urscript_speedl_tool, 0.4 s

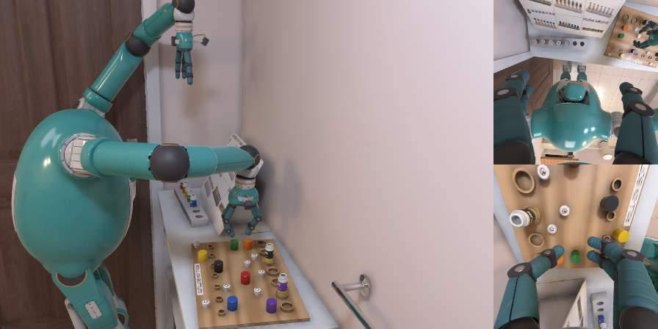R -5 613 1208, -7 100 0, -97 -7 -23, 33, tips 0 -26 146, 12 25 147, -12 24 147. L -202 195 1501, 0 100 0, 33 0 -94, 126, tips 0 75 145, 12 -74 147, -12 -74 147. Base. Camera 723, 1 32 95, 100 -3 0

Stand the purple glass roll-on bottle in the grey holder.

speedl(in_tool([0.259, -0.093, -0.007, 0.01, -0.01, 0.08]), a=5) # right
rq_move(187) # right
set_thumb([0.000, 0.000, 0.000]) # right
set_index([0.000, 0.000, 0.000]) # right
set_middle([0.000, 0.000, 0.000]) # right
speedl(in_tool([0.000, 0.000, 0.000, 0.00, 0.00, 0.00]), a=5) # left
rq_move(0) # left
set_thumb([0.000, 0.000, 0.000]) # left
set_index([0.000, 0.000, 0.000]) # left
set_middle([0.000, 0.000, 0.000]) # left
set_base([0.000, 0.000, 0.000])
